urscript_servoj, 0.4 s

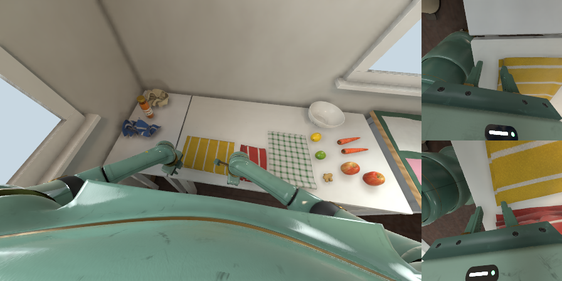R joints 20 16 -64 85 50 -92 -3, 304 -64 32, 3 4 -100, 100 -2 3, 41. L joints 14 36 -53 93 56 -83 144, 311 214 33, 3 -5 -100, 97 -25 5, 40. Torso joints 480. Base. Head 8 60. Camera 94 9 746, 50 7 -87, 14 -99 0
servoj([0.3510, 0.2774, -1.1146, 1.4812, 0.8789, -1.6009, -0.0600]) # right
rq_move(161) # right
servoj([0.2376, 0.6248, -0.9251, 1.6310, 0.9806, -1.4399, 2.5161]) # left
rq_move(162) # left
set_torso([0.480])
set_base([0.000, 0.000, 0.0000])
set_head([0.1401, 1.0461])

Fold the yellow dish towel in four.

servoj([0.3308, 0.2969, -1.0415, 1.6248, 0.9423, -1.7771, 0.1494]) # right
rq_move(162) # right
servoj([0.2982, 0.6934, -0.9303, 1.7340, 1.1028, -1.5477, 2.3984]) # left
rq_move(152) # left
set_base([0.000, 0.000, -0.0001])
